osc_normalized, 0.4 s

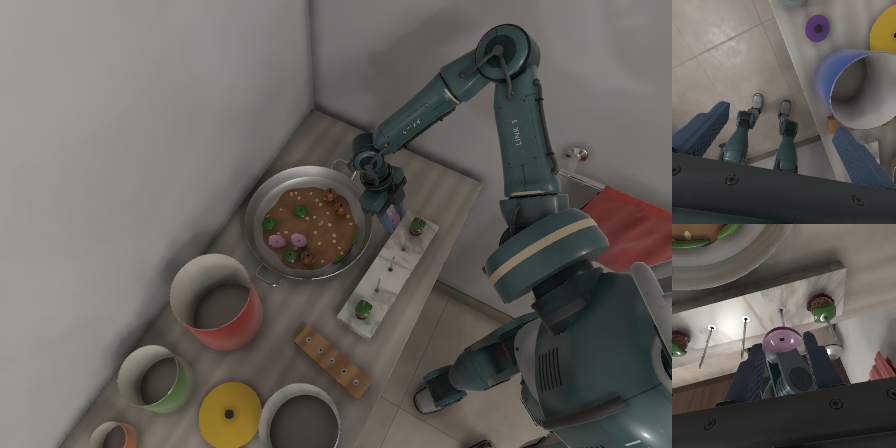R 139 -481 145, -22 35 -91, -86 -51 1, 41. L 480 -11 303, 0 0 -100, 0 -100 0, 110. Base. Camera 474 -89 1083, -20 -41 -89, -91 42 1

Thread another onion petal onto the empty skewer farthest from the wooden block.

[-0.008, 0.008, 0.004, 0.010, 0.000, 0.018, 0.26, 0.000, 0.000, 0.000, 0.000, 0.000, 0.000, -1.00, 0.000, 0.000, 0.000]
